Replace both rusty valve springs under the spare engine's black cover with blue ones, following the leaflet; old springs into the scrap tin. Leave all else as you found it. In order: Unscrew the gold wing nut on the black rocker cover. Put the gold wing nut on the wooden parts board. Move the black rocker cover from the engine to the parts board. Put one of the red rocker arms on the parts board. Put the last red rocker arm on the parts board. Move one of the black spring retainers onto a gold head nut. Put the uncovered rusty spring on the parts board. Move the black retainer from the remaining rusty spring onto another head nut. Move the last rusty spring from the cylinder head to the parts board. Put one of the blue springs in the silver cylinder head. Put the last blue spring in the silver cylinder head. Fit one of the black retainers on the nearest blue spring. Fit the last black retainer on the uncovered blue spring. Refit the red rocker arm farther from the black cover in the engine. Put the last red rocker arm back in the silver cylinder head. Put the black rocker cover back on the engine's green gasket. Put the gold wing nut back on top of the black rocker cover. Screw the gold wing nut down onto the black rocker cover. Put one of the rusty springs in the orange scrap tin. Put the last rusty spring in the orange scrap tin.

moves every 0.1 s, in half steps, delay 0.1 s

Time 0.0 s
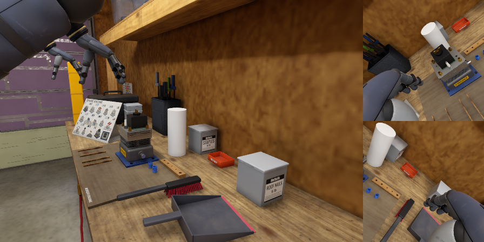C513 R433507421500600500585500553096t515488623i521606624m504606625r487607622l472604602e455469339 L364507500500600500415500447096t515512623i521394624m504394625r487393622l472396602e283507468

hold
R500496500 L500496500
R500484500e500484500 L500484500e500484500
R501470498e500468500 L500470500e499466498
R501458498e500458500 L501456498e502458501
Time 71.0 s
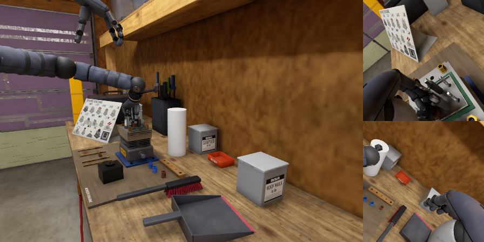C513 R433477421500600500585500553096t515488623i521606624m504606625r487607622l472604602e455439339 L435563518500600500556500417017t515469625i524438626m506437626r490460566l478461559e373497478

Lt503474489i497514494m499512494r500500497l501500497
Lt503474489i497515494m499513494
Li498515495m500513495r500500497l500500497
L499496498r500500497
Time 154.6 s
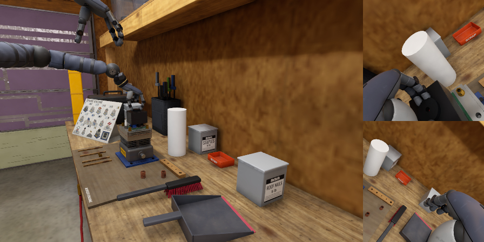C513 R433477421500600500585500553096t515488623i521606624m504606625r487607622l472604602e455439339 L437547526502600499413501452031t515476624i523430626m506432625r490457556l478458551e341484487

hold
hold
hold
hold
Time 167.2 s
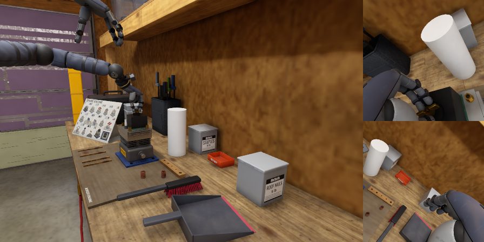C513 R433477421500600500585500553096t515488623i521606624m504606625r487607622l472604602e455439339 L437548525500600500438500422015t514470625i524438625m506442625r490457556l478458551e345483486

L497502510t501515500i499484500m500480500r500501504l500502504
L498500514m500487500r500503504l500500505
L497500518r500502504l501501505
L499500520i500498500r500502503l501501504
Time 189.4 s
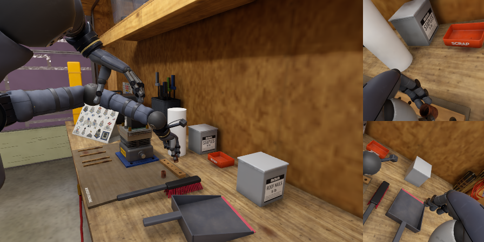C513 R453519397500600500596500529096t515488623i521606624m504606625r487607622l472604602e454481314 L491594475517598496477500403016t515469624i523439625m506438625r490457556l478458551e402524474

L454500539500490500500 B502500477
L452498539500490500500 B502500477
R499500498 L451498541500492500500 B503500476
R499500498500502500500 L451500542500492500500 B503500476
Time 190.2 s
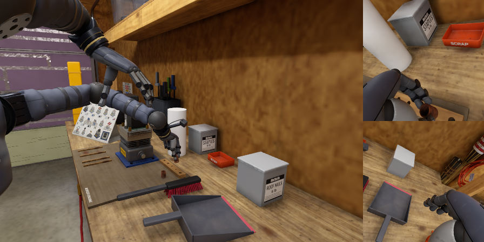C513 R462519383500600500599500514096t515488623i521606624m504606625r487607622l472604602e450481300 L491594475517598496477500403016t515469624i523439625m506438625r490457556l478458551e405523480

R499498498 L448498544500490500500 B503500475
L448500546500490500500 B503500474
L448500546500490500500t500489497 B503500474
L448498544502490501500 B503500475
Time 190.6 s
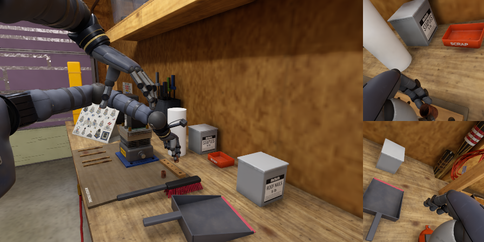C513 R465519375500600500600500506096t515488623i521606624m504606625r487607622l472604602e448481293 L491594475518598496477500403016t515469624i523439625m506438625r490457556l478458551e405524482

L448498546502490501500 B503500475
L446500545499488502500 B503500474
L448500546499488502500 B503500474
L448500544500490500500 B502500475
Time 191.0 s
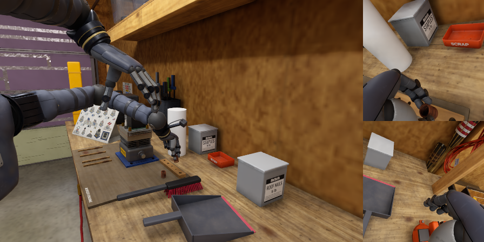C513 R468519366500600500600500498096t515488623i521606624m504606625r487607622l472604602e444481286 L491594475517598496477500403015t514469624i523439625m506437625r490457556l478458551e405526484

L448500546500490500500 B502500475
L446500545500490500500 B503500475
L448500544500490500500 B503500476
R502500501 L448500544500490500500 B503500476
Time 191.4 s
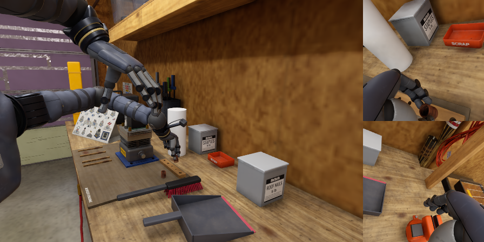C513 R470519358500600500600500491096t515488623i521606624m504606625r487607622l472604602e440481280 L491594476517598496477500403015t514469624i523439625m506437625r490457556l478458551e405528484

L448500544500490500500 B503500476
L451500542500490500500 B503500476
R498500501 L451500542500490500500 B503500477
L451500541500490500500t502489497 B502500478
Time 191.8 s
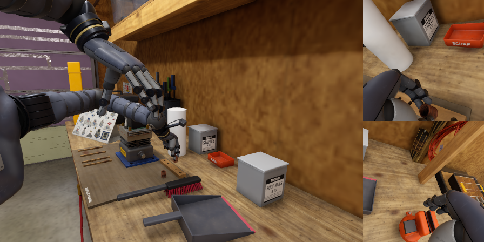C513 R472519350500600500599500484096t515488623i521606624m504606625r487607622l472604602e436481274 L491594476518598496478500403015t514469624i523439625m506437625r490457556l478458551e403530484

R499500502 L451500541500490500500e446514506 B502500478
L453500541500492500500e445522504 B503500478
R500500500500498500500 L454498539499492502500 B503500479
R502500501 L456500538499492502500 B502500480
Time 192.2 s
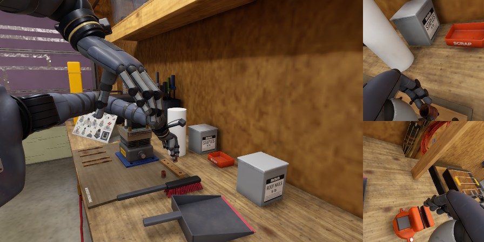C513 R472519343500600500597500477096t515488623i521606624m504606625r487607622l472604602e432481270 L490594477518598496478500402015t514469624i523439625m506438625r490457556l478458551e402534484

L457500536502490501500 B502500480
R498498501 L457500536501490498500 B502500480
R498500501 L459498536500492500500 B502500481
R499500502 L459500534500492500500 B502500483
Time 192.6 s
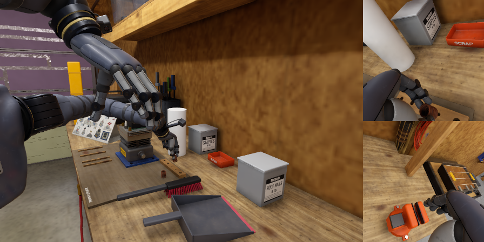C513 R473519337500600500596500472096t515488623i521606624m504606625r487607622l472604602e428481266 L490594477518598496479500402015t514469624i523439625m506438625r490457556l478458551e400537482

R501500504 L460500533500492500500e457516498 B502500483
R501500502500498500500 L462500531500492500500e457516498 B502500484
R499500502 L467500530500494500500e461514498 B502500484
R499500502 L467500528502494501500e463510498 B502500485
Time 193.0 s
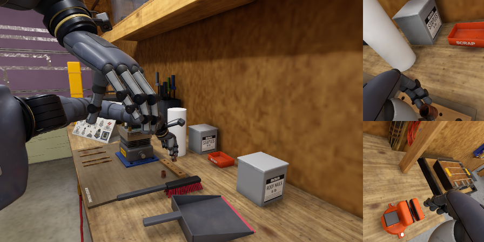C513 R473519331500600500595500468096t515488623i521606624m504606625r487607622l472604602e424481262 L488595478518598496479500402015t514469624i523439625m506438625r490457556l478458551e397540480

L468498526502494501500 B502500486
R501500502 L468498524500494500500 B502500487
L470500525500494500500 B501500488
R499500504 L473500524500494500500 B501500489
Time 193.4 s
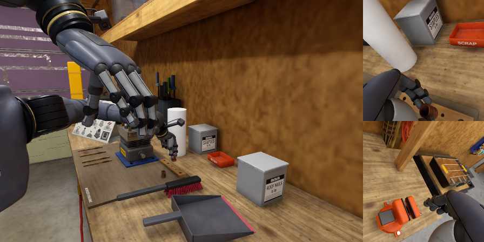C513 R473519327500600500593500464096t515488623i521606624m504606625r487607622l472604602e421481260 L488594478518598497479500402015t514469624i523439625m506438625r490457556l478458551e396542478

R499498504500498500500 L475500522500494500500 B501500490
L476500520 B501500491
R501500502 L479500517500496500500e476510496 B501500492
L481498516500496500500 B501500493
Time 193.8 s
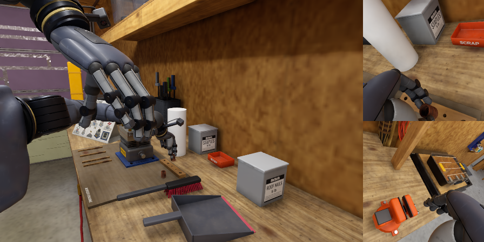C513 R473519324500600500593500462096t515488623i521606624m504606625r487607622l472604602e420481259 L487594479518598497480500402015t514469624i523439625m506438625r490457556l478458551e395542476

R499500504 L484500514500496500500 B501500493
R499500502500498500500 L484500512 B501500494
R501500502 L487498511500498500500 B500500496
R501500502 L489498509500498500500 B500500497
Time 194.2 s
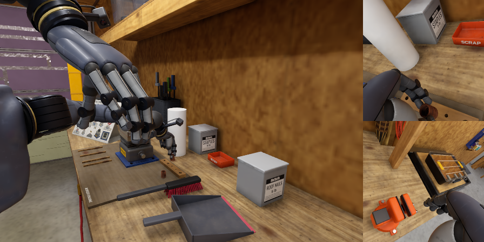C513 R473519323500600500592500461096t515488623i521606624m504606625r487607622l472604602e419481258 L486594480518598497480500402015t514469624i523439625m506438625r490457556l478458551e394543475

R499500504 L490500508500498500500 B500500498
R499500504 L492500506500498500500 B500500498
R501500502500498500500 L495500505
R501500502 L495500503
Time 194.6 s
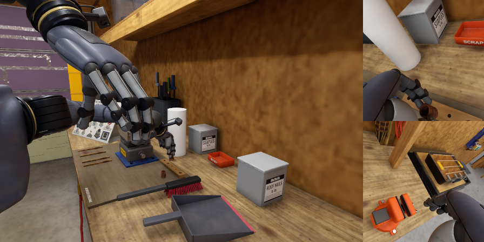C513 R473519323500600500592500460096t515488623i521606624m504606625r487607622l472604602e418481258 L485594481518598497481500402015t514469624i523439625m506438625r490457556l478458551e392543475

R499500502 L495500503500498500500
hold
hold
R500500500
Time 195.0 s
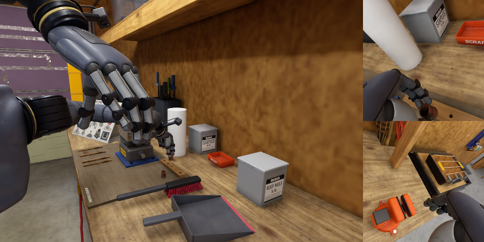C513 R473519323500600500592500461096t515488623i521606624m504606625r487607622l472604602e418481258 L485594481518598497482500402015t514469624i523439625m506438625r490457556l478458551e392543474

Lt503489497
L500498500
hold
hold
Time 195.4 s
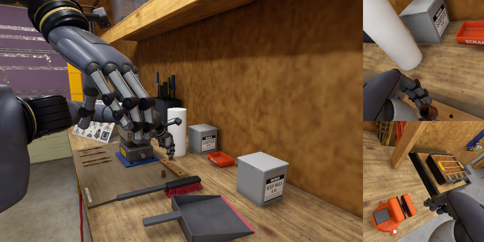C513 R473519323500600500592500461096t515488623i521606624m504606625r487607622l472604602e418481258 L485594482518598497482500402016t516469624i523439625m506438625r490457556l478458551e392543474

L515500506499500498500
L534498513500500494500
L556498522500500494500
L573500528500500494500
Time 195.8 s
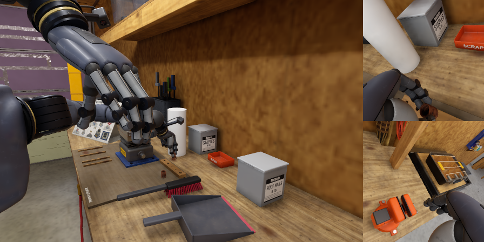C513 R473519323500600500592500461096t515488623i521606624m504606625r487607622l472604602e419481259 L489594484520598496482500402016t516469624i523439625m506438625r490457556l478458551e394543475

L588500535498500491500
L596500537498500491500t500489497
L597500539500500494500
L597500539500500494500e588484491
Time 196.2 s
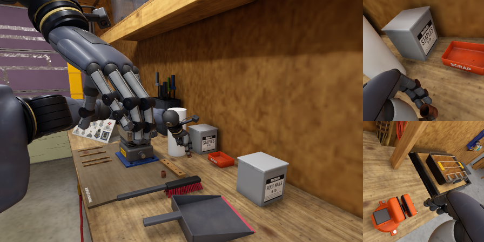C513 R473519323500600500592500461096t515488623i521606624m504606625r487607622l472604602e418481258 L509594491525597495482499402015t515469624i523439625m506438625r490457556l478458551e409541476

L598502537500500492500
L598504537500500492500
L597508539500500492500
L595508541500500492500
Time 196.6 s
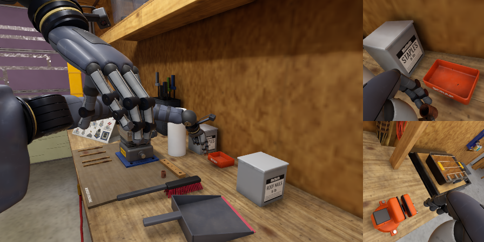C513 R473519323500600500592500461096t515488623i521606624m504606625r487607622l472604602e418481258 L530595499530595494482499402015t515469624i523439625m506438625r490457556l478458551e429536472

L587512537500498492500
Re500500500 L577518530500498492500e597496442
L554522521500500492500
L530524512500500494500
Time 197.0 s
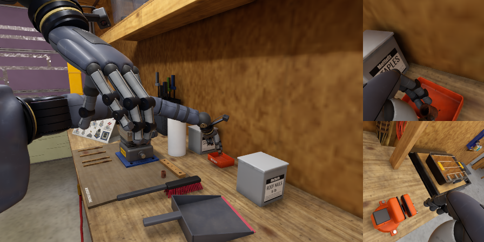C513 R473519323500600500592500461096t515488623i521606624m504606625r487607622l472604602e418481258 L548599506535594493482500402015t515469624i523439625m506438625r490457556l478458551e451530462

L512512508
hold
hold
hold
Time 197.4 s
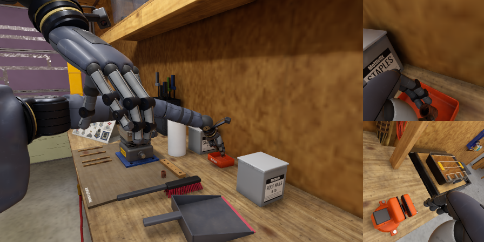C513 R473519323500600500592500461096t515488623i521606624m504606625r487607622l472604602e418481258 L551601507537593493482500402015t515469624i523439625m506438625r490457556l478458551e457533457

L499512498
L499524498
L498534499
L498538499
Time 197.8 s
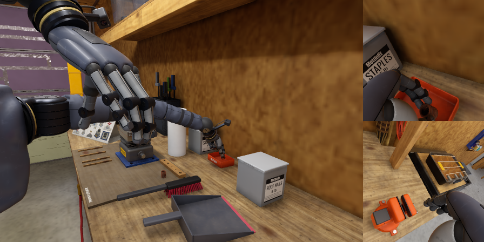C513 R473519323500600500592500461096t515488623i521606624m504606625r487607622l472604602e418481258 L551604507537593493482500402015t515469624i523439625m506438625r490457556l478458551e458534457

L498534499
L501524498
L498512499
hold
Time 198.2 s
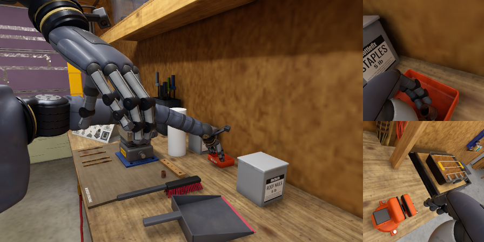C513 R473519323500600500592500461096t515488623i521606624m504606625r487607622l472604602e418481258 L551611507537593493482500402015t515469624i523439625m506438625r490457556l478458551e460538454

hold
hold
hold
hold
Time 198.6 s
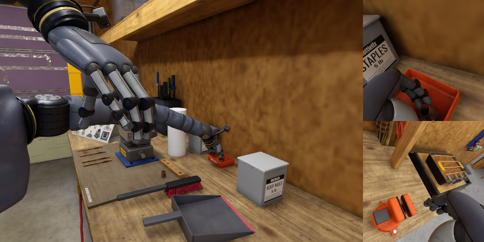C513 R473519323500600500592500461096t515488623i521606624m504606625r487607622l472604602e418481258 L551611507537593493482500402015t515469624i523439625m506438625r490457556l478458551e460538454

L500500500t500494498i500503499m500502499
Lt501500500i500501500m500501500
L500498500t500502500i500498500m500499500
L500494500t500502500i500497500m500497500
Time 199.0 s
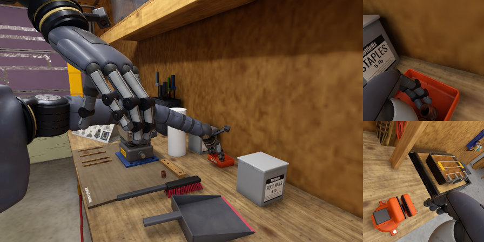C513 R473519323500600500592500461096t515488623i521606624m504606625r487607622l472604602e418481258 L551611507537593493482500402017t515470624i524438625m506437625r490457556l478458551e460538454

L500484500t500503500i500496500m500496500
L497472497501500502500t500504500i500495500m500496500r500501502l500501501
L484466491500500506500t500503500r500503503l501503503
L469464483502500509500r500502506l500501504
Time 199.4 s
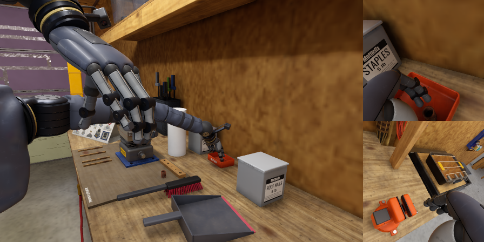C513 R473519323500600500592500461096t515488623i521606624m504606625r487607622l472604602e418481259 L550607507536593494482500402026t515474624i524433625m506433625r490458557l478459551e458536456

L446468471501500511500r500501504l500501503
L427474457501500513500l501501505
L414482451501500513500r500500502l501501504
L409488448503502511500l501500504
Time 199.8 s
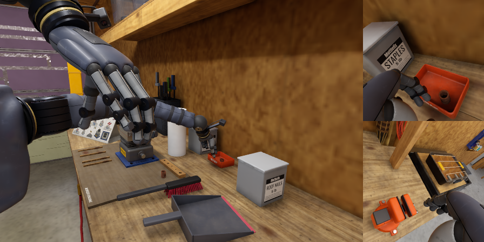C513 R473519323500600500592500461096t515488623i521606624m504606625r487607622l472604602e418481259 L537601500528596495483500402028t515475624i524432625m506432625r490460562l479461557e445531466

L407494447501502511500r500500502l500500502
L409498448501500513500r500500502
L409502448501500513500r500500502
L407504447501500513500r500500502
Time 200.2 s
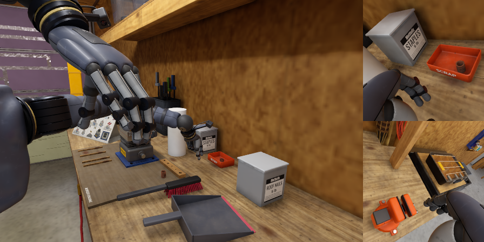C513 R473519323500600500592500461096t515488623i521606624m504606625r487607622l472604602e418481259 L517599489520598497482501402028t515475624i524432625m506432625r490460564l479461560e426534473

L407506447501500513500
L407506447501500513500
L407508447501500513500
L408508450501500513500e448502502
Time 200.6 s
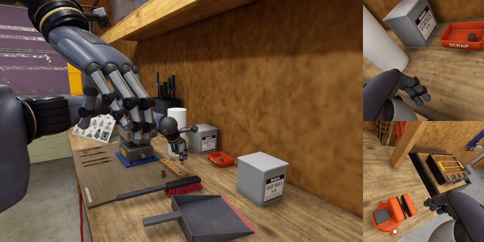C513 R473519323500600500592500461096t515488623i521606624m504606625r487607622l472604602e418481259 L497600478513599499482501402028t515475624i524432625m506432625r490460566l479461560e412535476

L415508454500500515500e456504500
L428508459500500515500
L448508471500502515500
L468506481499502512500
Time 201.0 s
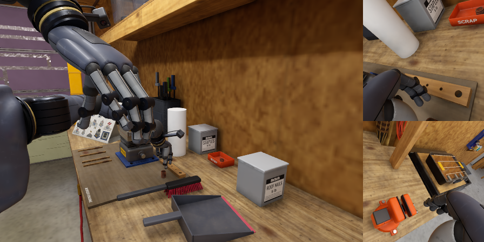C513 R473519323500600500592500461096t515488623i521606624m504606625r487607622l472604602e418481259 L480602469504600500482501402028t515475624i524432625m506432625r490460566l479461560e402535476

L486504492500500508500
hold
hold
L498500499
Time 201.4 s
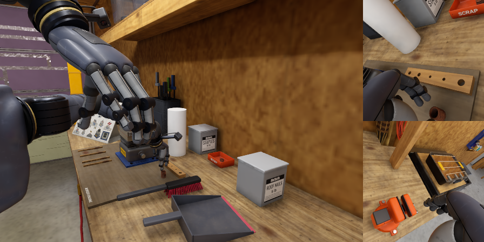C513 R473519323500600500592500461096t515488623i521606624m504606625r487607622l472604602e418481259 L477602467500600500482500402028t515475624i524432625m506432625r490460566l479461560e402534476

L498502499
L501514498
L502526499
L502532499
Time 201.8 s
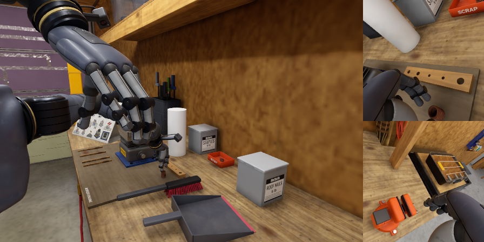C513 R473519323500600500592500461096t515488623i521606624m504606625r487607622l472604602e418481259 L477604467500600500482500402028t515475624i524432625m506432625r490460566l479461560e402534476

L500528500
L500516500
hold
hold
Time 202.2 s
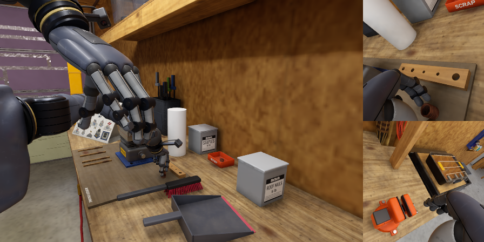C513 R473519323500600500592500461096t515488623i521606624m504606625r487607622l472604602e418481258 L477609467500600500482500402028t515475624i524432625m506432625r490460566l479461560e405533476

hold
L500500500t500496500i500504500m500503500
Lt500495500i500505500m500504500
Lt500495500i500505500m500504500
Lt500496500i500505500m501504500
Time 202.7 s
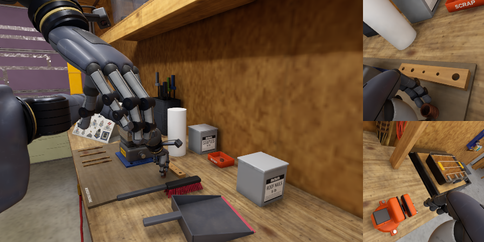C513 R473519323500600500592500461096t515488623i521606624m504606625r487607622l472604602e418481258 L477609467500600500482500402019t515470624i524436626m506436625r490460566l479461560e405533476

Lt500496500i500505500m501504500
Lt500499500i500501500m501500500
Lt500494498i499502499m500501499r500500499l500500499
Lt501490497i499504498m499503498r500500497l501500497
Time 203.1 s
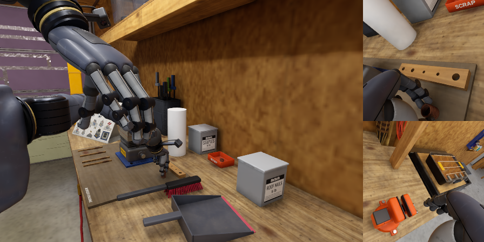C513 R473519323500600500592500461096t515488623i521606624m504606625r487607622l472604602e418481258 L477609467500600500482500402018t515470625i524438626m507437625r490460566l479461560e405533476

L500498500t501488496i499506498m499505498
L500486500r500500497l501499497
L500472500i499507498m500505498r500500497l501500497
L505462505499498496500r500500497l500500498e482508499
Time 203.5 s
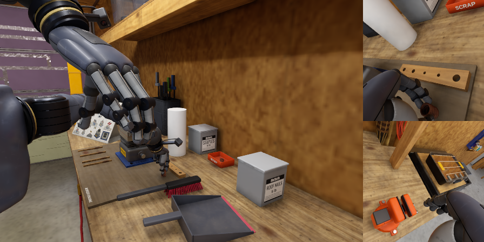C513 R473519323500600500592500461096t515488623i521606624m504606625r487607622l472604602e418481259 L478607467500600500482500402015t515468624i524438625m506437625r490460562l479460556e405533476

L517458513498498491500r500500497l500500498
L540460530497496487500
L562466546498496485500r500499497l500499498
L578474557500496485500
